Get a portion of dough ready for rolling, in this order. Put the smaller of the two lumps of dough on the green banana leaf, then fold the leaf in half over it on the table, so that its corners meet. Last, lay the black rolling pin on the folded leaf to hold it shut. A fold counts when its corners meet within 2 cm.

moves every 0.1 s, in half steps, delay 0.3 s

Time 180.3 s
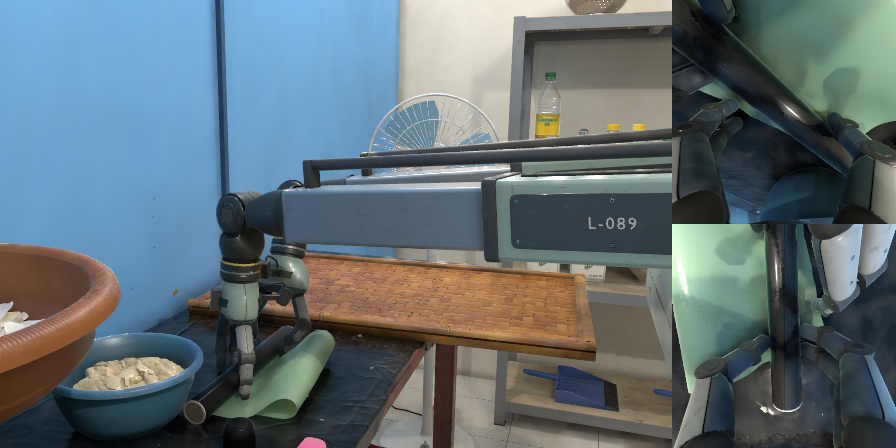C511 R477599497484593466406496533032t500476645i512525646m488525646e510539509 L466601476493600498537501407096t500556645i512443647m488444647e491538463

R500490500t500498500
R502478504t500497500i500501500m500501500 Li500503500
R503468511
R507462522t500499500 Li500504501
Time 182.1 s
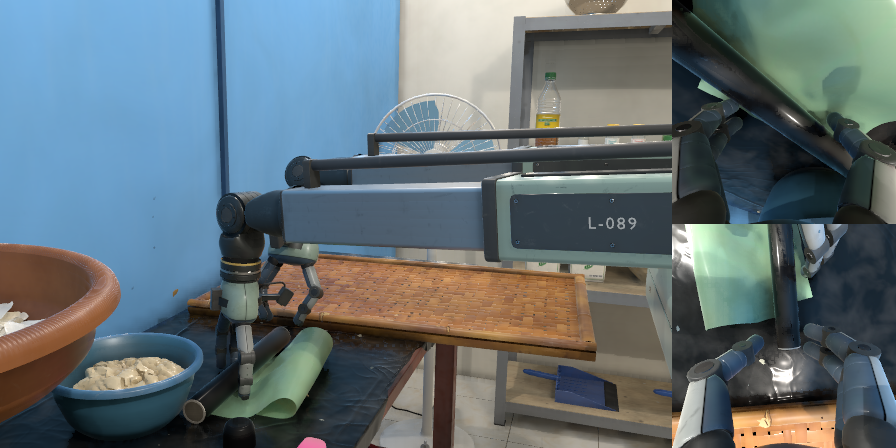C511 R481590511484593466406496533044t500468645i512530646m488530647e513532521 L466601476493600498537501407096t500557645i512444646m488444647e491538463

R487500494500502503500t500495500i500506500m500506500
R487500494500502503500t500495500
R487500491500502503500t500494500i500505500m500505500
R487500491502502504500t500495500i500505500m500504500
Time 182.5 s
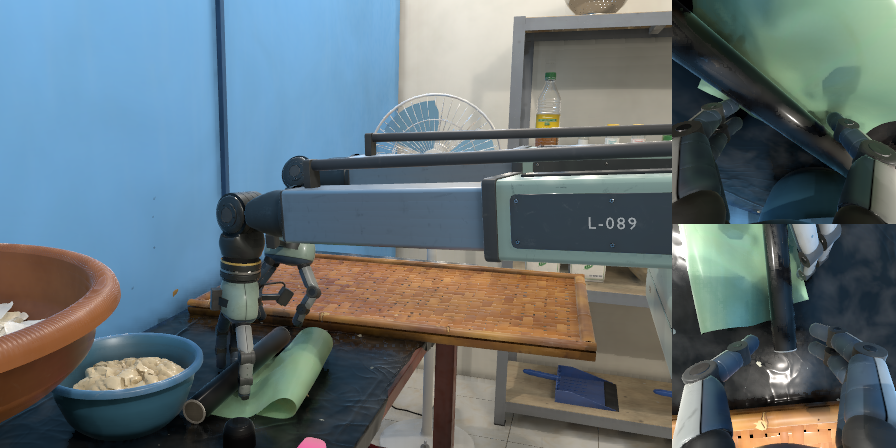C511 R479590510484593466406496534057t500463645i512536646m488536647e511532520 L466601476493600498537501407096t500557645i512444646m488444647e491538463

R488500489t500495500i500505500m500505500
R488500489501502501500t500495500i500505500m500505500
R485502489501502501500t500495500i500505500m500506500 Li500506502
R485502489502502504500t500495500i500505500m500505500
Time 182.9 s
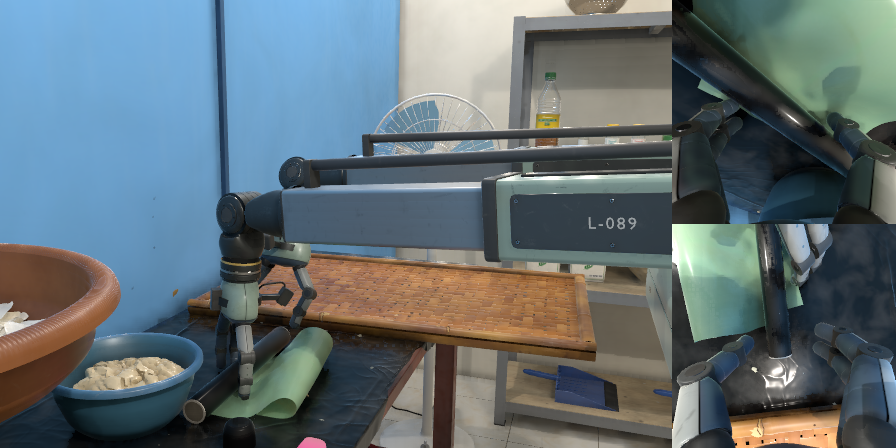C511 R476590509482592467406494535068t500457645i512542646m488542647e510532519 L466601476493600498537501407096t500557645i512444646m488444647e491538463

R487502491502502504500t500495500i500506500m500506500 Lt500499501
R488502492t500495500i500505500
R487504494501502501500t500495500i500505500m500505500
R488504495501502501500t500495500i500504500m500505500 Lt500499500
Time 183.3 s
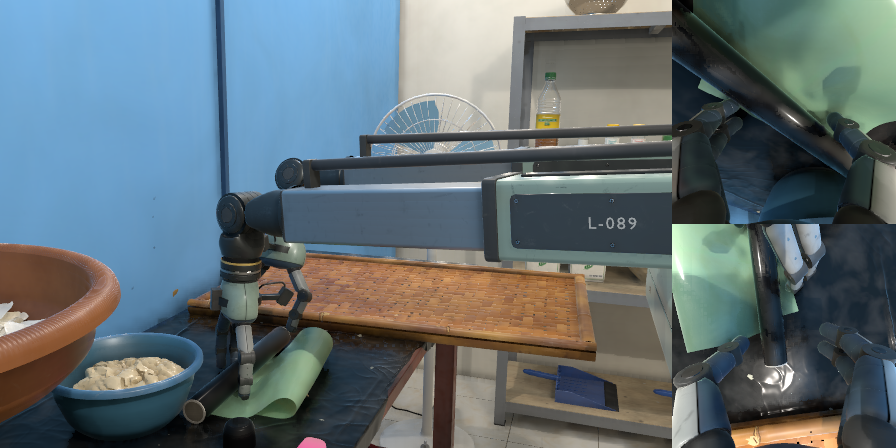C511 R474590507480592468407492536079t500451645i512547646m488548647e509532517 L466601476493600498537501407096t500557645i512444647m488444647e491538463

R488504495500502503500t500496500i500504500 Li500506501
R490504496t500495500i500505500m500505500 Li500506500
R491506498
R493512499t500498500
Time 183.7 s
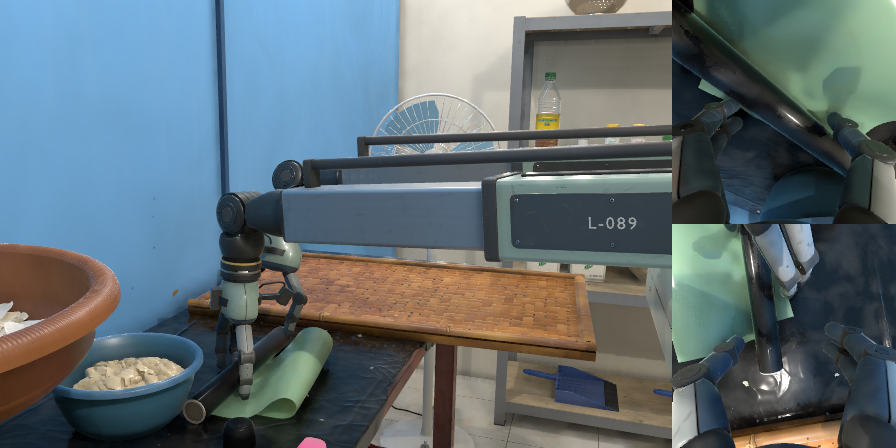C511 R472591506478592469407490537090t500445646i512553647m488553647e508533515 L466601476493600498537501407096t500557646i512444647m488444647e491538463

R494516500
R494518500 Li500505501
R494516500
hold
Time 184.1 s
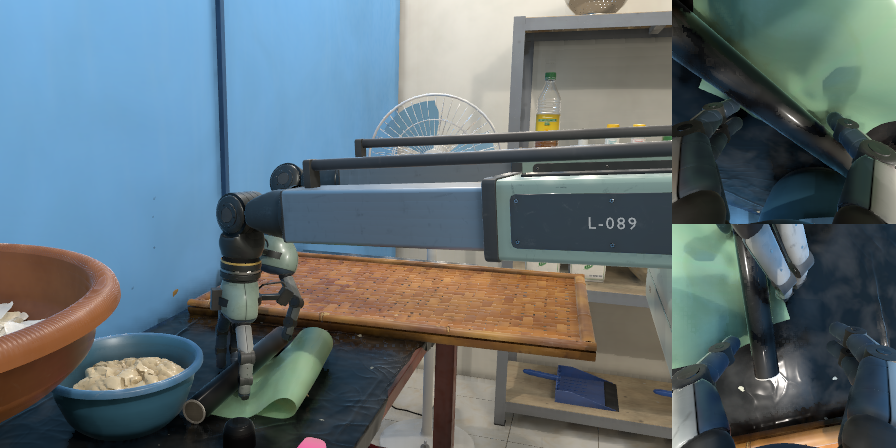C511 R470592506477592469408490537099t500441646i512557647m488557647e507534515 L466601476493600498537501407095t500557646i512444647m488444647e491538463

R499504501
Li500505501
hold
hold
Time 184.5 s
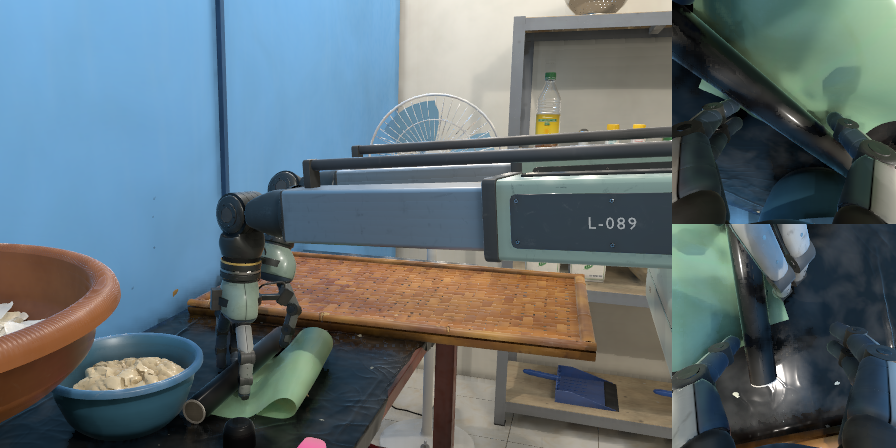C511 R469595506477592469408490537099t500441646i512558647m488558647e506537515 L466601476493600498537501407095t500557646i512444646m488444647e491538463

L501510499
L500510500
L497510500
Lt500499500i500504501
L494510500
L494510500
